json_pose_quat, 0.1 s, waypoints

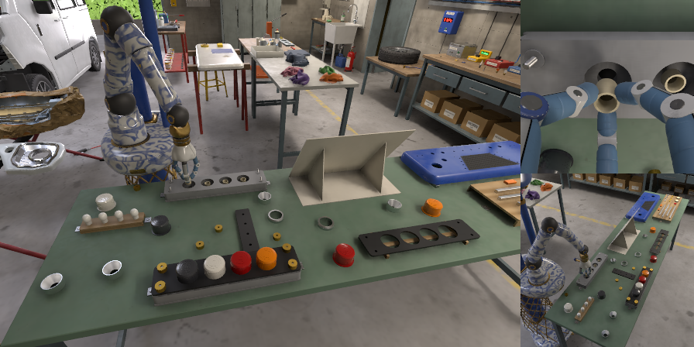R 327 238 75, 1 0 -100, 50 87 0, 17, tips 0 -17 146, 14 8 147, -14 8 147. Base. Camera 1244 325 700, -81 18 -57, 20 98 1
{"arm": {"position": [0.327, 0.238, 0.075], "rotation": [0.005, 0.258, 0.966, 0.000], "gripper": 0.017, "thumb": [0.000, -0.017, 0.146], "index": [0.014, 0.008, 0.147], "middle": [-0.014, 0.008, 0.147]}, "base": [0.000, 0.000, 0.000]}

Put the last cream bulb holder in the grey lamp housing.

{"arm": {"position": [0.327, 0.238, 0.053], "rotation": [0.006, 0.260, 0.966, 0.002], "gripper": 0.002, "thumb": [0.000, -0.011, 0.144], "index": [0.006, 0.002, 0.142], "middle": [-0.006, 0.004, 0.143]}, "base": [0.000, 0.000, -0.001]}
